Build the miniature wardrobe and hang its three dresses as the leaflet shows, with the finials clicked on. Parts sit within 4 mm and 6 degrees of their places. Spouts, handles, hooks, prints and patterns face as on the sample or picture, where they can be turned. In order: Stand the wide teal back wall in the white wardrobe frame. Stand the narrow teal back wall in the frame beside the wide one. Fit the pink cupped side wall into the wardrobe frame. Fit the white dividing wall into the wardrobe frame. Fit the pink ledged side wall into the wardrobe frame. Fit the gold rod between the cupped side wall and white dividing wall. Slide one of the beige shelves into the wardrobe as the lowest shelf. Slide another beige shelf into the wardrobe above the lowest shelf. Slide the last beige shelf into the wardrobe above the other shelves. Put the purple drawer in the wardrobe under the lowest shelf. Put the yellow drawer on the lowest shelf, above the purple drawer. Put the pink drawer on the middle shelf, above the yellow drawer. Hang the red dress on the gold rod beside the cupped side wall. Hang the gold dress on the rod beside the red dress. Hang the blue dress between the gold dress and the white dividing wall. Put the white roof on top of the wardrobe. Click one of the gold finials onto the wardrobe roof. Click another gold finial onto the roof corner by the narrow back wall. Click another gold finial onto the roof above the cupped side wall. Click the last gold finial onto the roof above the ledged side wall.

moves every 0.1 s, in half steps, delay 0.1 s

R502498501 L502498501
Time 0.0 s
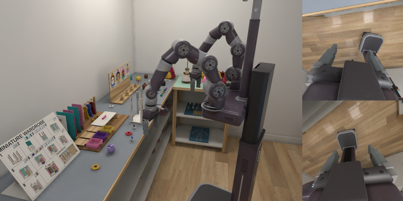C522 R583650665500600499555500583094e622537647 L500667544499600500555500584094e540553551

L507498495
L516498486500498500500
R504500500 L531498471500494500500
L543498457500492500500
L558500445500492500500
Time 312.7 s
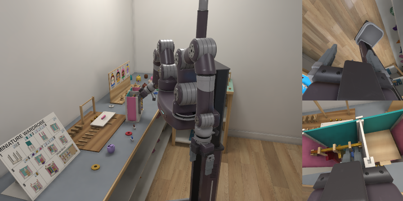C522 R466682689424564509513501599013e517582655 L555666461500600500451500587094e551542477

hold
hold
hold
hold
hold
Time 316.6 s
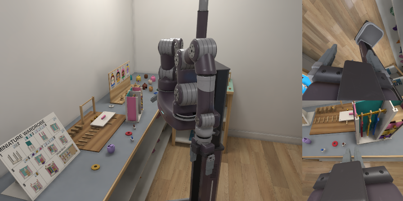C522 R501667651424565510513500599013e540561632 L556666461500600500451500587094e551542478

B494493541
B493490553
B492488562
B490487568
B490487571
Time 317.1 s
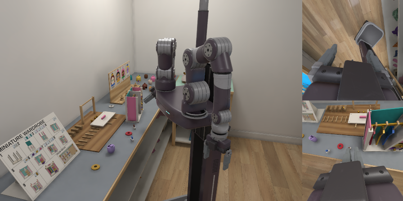C522 R487667646424565495494500600013e530561634 L577666470500600500435500576094e567542484

B490487571
R498500499 B491487568
B492488562
B493490554
B494492543
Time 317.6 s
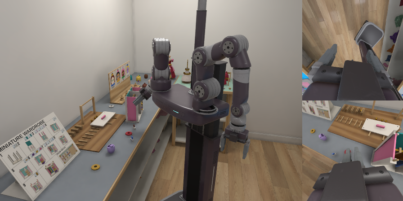C522 R469667635428565476469501595013e514561634 L601666488500600500418500557094e588542499

B495494529
B497497514
hold
hold
hold
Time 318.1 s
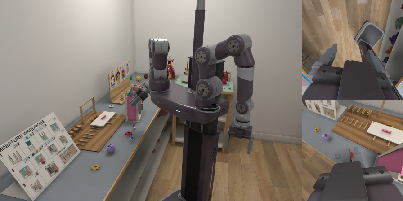C522 R465667631430565470462501592013e508561633 L607666494500600500414500551094e595542506

hold
hold
hold
R498504499 L498504499
R498518499e500518500 L498518499e500518500
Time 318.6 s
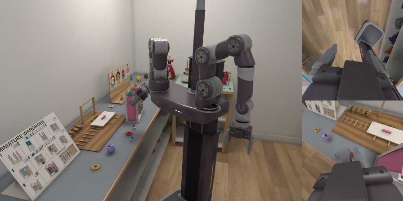C522 R465667631430565470462501592013e508561633 L607666494500600500414500551094e595542506

R498534499e500534500 L498534499e500534500
R499546497e501546503 L499546497e504544497
R500550500e501548503 L501548498e505548496
R500546500e500548500 L500546500e501546498
R498544499e500544500 L498544499e500544500
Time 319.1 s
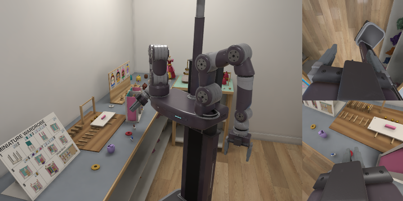C522 R465678631430565470462501592013e508571634 L607678494500600500414500551094e596551505

R498540499e500540500 L498540499e497542501
R498530499e500532496 L498530499e494534508
R498514499e501516494 L498514499e492518507
hold
R500500500
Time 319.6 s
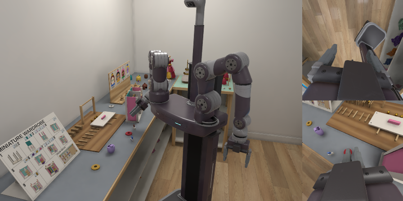C522 R465686631430565471462501592013e508581633 L607685494500600500414500551094e595561506

hold
hold
R487500500502502496500
R475500500502506492540
R459500501505512487540
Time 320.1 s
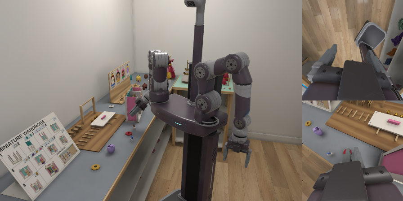C522 R463686631431566472463501593013e508580633 L607685494500600500414500551094e595561506

R444500503507516483540
R432500510507518479522
R424502517507520474500 L501500498
R420506524506522471500 L500500500
R420510533505524473500
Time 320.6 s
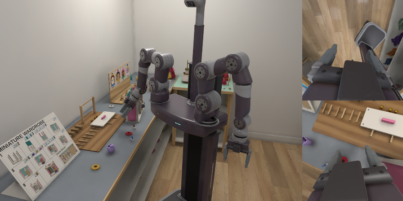C522 R446687634443581486478501598075e497575624 L607686494500600500414500551094e595561506

R421514540503522472500
R422516545503522472500
R432514544502520474500
R443512540500518478500
R451512538501516480500
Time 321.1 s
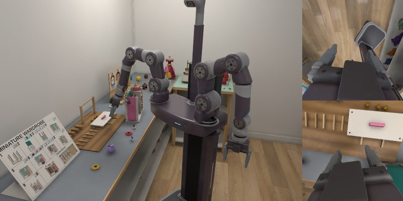C522 R426691645464593497498502600075e474574629 L607686494500600500414500551094e595561506

R462510534502512483500
R469508529500510487500
R472506528499510488500
R472506528500510487500
R467510542500514482500
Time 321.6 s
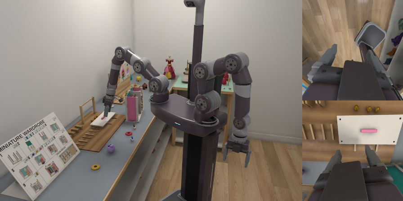C522 R417694653479598500509502600075e456574637 L607685494500600500414500551094e595561506

R461514561500520478500
R466516566500518478500
R475512557499516481500
R484508539499512488500
R491504522499508493500
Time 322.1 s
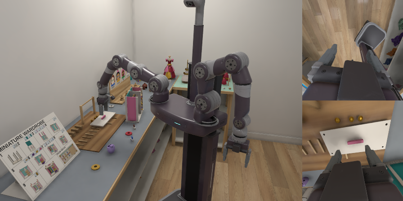C522 R408699668497600499524501597075e450588641 L607685494500600500414500551094e595561506

R494500512500504496500
R496498507
hold
hold
hold
hold
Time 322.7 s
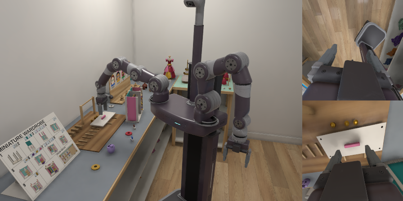C522 R406699670500600499526501597075e449593643 L607685494500600500414500551094e595561506

hold
R504498497
hold
hold
R499506497
R496518498
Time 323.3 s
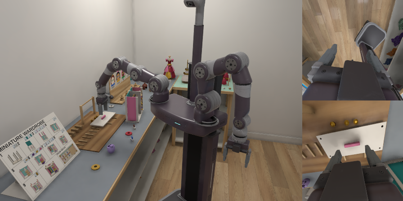C522 R407700670500600499526501597075e449593643 L607685494500600500414500551094e595561506

R496528498
R497532496
R498530499
R501528498
R501522498
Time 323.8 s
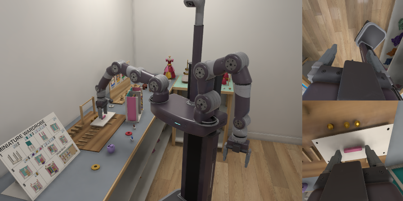C522 R406708670500600499526501597075e448600643 L607685494500600500414500551094e595561506

R501514498
R501508498
R501504498
hold
hold
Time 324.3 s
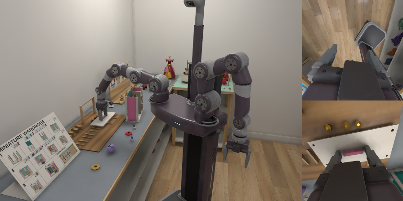C522 R406711670500600499526501597075e447603644 L607685494500600500414500551094e595561506

R501498498501500498460
R501498498501500498460
R501498498500500500460
R501496498500500500490
R503496499500500500490
R501498498500500500490
R501498498
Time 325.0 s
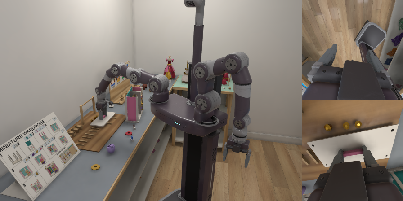C522 R406711670501600500526500597059e447604644 L607685494500600500414500551094e595561506

hold
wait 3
R501482498
R503466499
R506450501
R511436501
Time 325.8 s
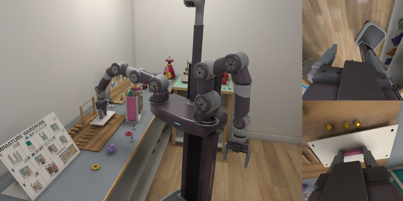C522 R406708670501600500526500596059e447601643 L607685494500600500414500551094e595561506

R521422507
R532410512500498500500
R538402513
R543400513500498500500
R544398514501498498500
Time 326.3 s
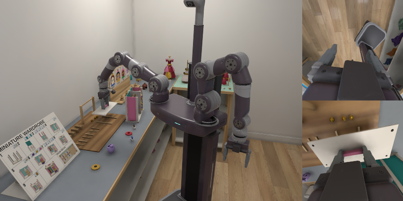C522 R412687672500600500525500597059e454581643 L607686494500600500414500551094e595561506

R546400515501498498500
R551402515501498498500
R557406516501496498500
R569418518499494497500
R582432520498494499500
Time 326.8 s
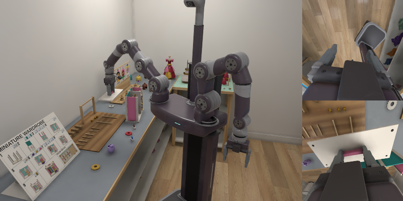C522 R425660677500600501522499597059e468562639 L607685494500600500414500551094e595561506

R593456526500494500500
R601480528501494498500
R601498530499494497500
R595508534498494499500
R579512530
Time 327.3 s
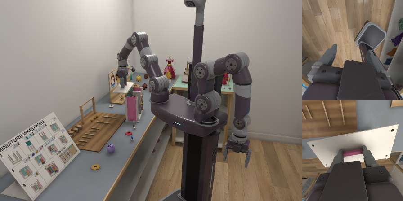C522 R450651685500600500517500599059e484552639 L607686494500600500414500551094e595561506

R562512523501498498500
R544510516501498498500
R527506509501498498500
R513502505
R508500502
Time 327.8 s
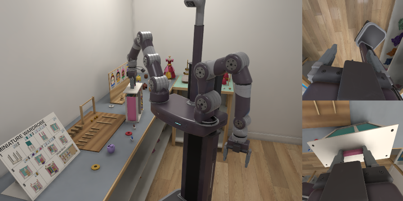C522 R465654691500600500514500599059e491552643 L607686494500600500414500551094e595561506

R504498500500500500500
hold
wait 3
R499498497
R497498496
hold
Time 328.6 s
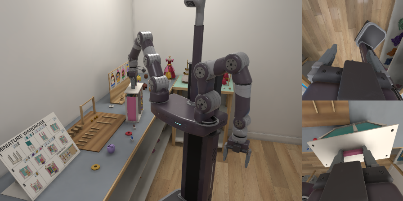C522 R466654692500600500514500599059e491552644 L607686494500600500414500551094e595561506

hold
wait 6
R498506499
R498514499
R498516499
R498514499
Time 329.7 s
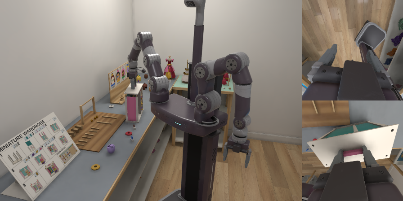C522 R466656692500600499514500599059e491553645 L607686494500600500414500551094e595561506

R501510498
R501506498
R499502497
hold
hold
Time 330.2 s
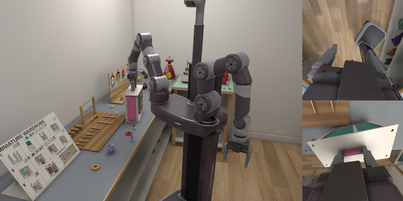C522 R466659692500600500514500599059e490554646 L607686494500600500414500551094e595561506

R499502497
R499508497
R499510497
R499508497
R499504497
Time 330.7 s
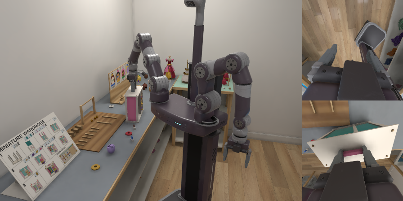C522 R466661692500600500514500599059e489555647 L607686494500600500414500551094e595561506

R500502500
hold
R499500497
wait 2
R499500497500500500513
hold
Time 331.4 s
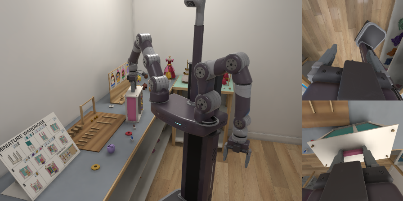C522 R466662692500600500514500599059e489555647 L607686494500600500414500551094e595561506

hold
hold
hold
hold
R499488497
R499474497
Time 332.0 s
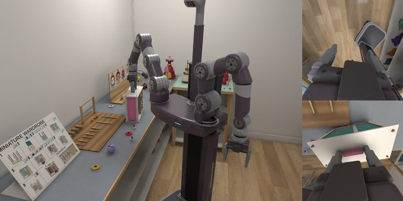C522 R466662692500600500514500599072e489555647 L607686494500600500414500551094e595561506

R501458498
R502446496
R500448496
R499454497
R499468497
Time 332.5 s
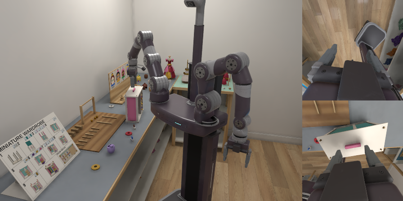C522 R466650692500600500514500599072e492551642 L607686494500600500414500551094e595561506

R501480498
R500488500
R498492499
R499496497
hold
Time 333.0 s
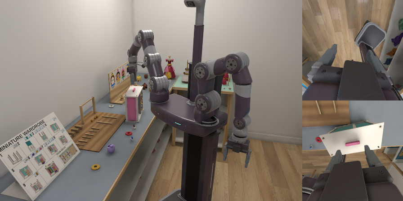C522 R466645692500600500514500599072e493549640 L607686494500600500414500551094e595561506

hold
hold
R499502497e501508498 L499502497e499504502
R499510497e501516498 L499512497e499512502
R499516497e501520498 L498518499e499518502
R499512497e500514500 L501514498e500514500
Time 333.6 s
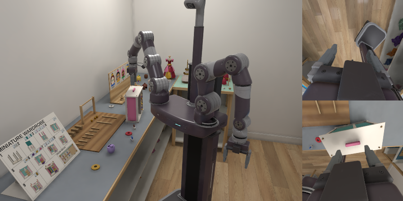C522 R466647692500600500514500599072e493551640 L607687494500600500414500551094e595562506

hold
hold
L498500499
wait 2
R487498495499500502500
R468500492501502503460
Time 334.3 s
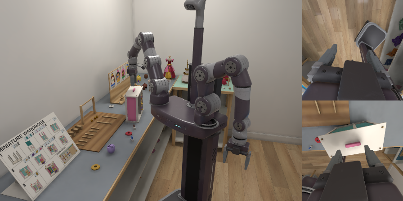C522 R466649692500600500514500599072e493553640 L607689494500600500414500551094e595564506

R447502486502502505460
R429504481502502505460
R414512475503504508490
R403522470503506511500
R403536465502506513500
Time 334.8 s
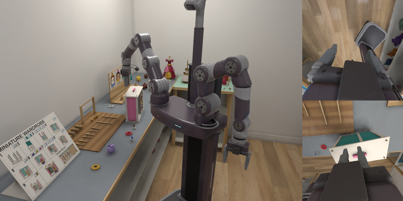C522 R450650688496600501516500599029e486555639 L607689494500600500414500551094e595564506

R409546462501504512500
R414554462501504512500
R418560462502504513500
R420564463503504511500
R421566466502504510500
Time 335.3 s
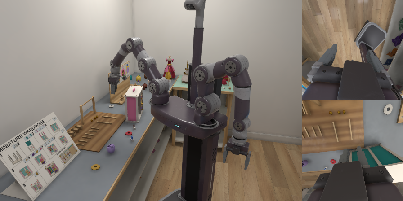C522 R426664678487599503521500598029e473562639 L607689494500600500414500551094e595564506

R422568468502504510500
R420568472502504510500
R422568473503504508500
R423568475501504507500
R423568475501502507500
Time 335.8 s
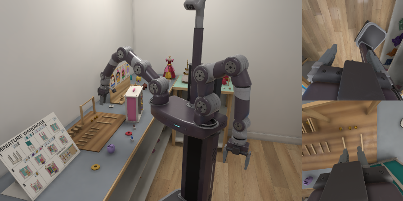C522 R404683670480598505525500597029e457577639 L607689494500600500414500551094e595564506

R428564478501502507500
R439554482502502505500
R452540484502502505500
R469526491
R480516494
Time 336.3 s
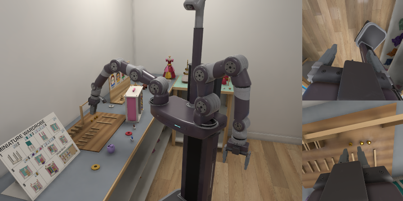C522 R386699664477597506527500596029e446596636 L607688494500600500414500551094e595564506

R490508497
R495504497
hold
hold
hold
